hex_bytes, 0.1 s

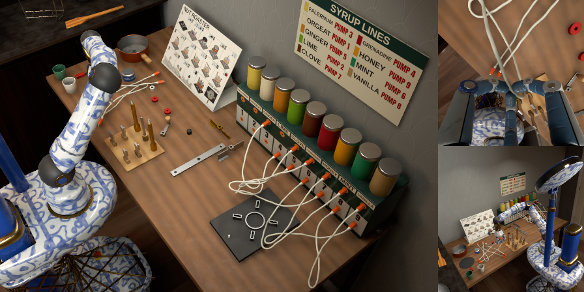R -461 1182 1299, 0 100 0, 88 0 -48, 6, tips 0 -12 133, 10 5 133, -10 5 133. Base. Camera 1324, 0 76 65, 100 0 0

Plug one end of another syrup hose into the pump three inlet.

8237BE77A800800800FFF800800800800800800800800800800800800
